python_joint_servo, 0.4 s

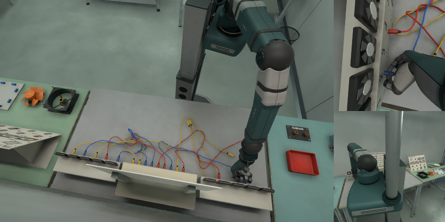R joints 62 76 77 0 140, 379 -587 45, 70 -50 -51, -58 1 -81, 0, tips 16 35 106, 19 56 109, 7 45 63. Torso joints 867. Base. Camera 68 -780 943, -19 40 -90, 92 39 -1
arm.servo_j([1.088, 1.320, 1.351, 0.008, 2.449])
arm.gripper.move(0.000)
arm.move_thumb(0.016, 0.035, 0.106)
arm.move_index(0.019, 0.056, 0.109)
arm.move_middle(0.007, 0.045, 0.063)
torso.move(0.867)
base.move(0.000, 0.000, 0.000)

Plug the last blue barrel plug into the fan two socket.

arm.servo_j([1.088, 1.314, 1.365, 0.000, 2.441])
arm.move_thumb(0.018, 0.039, 0.104)
arm.move_index(0.019, 0.053, 0.104)
arm.move_middle(0.006, 0.044, 0.067)
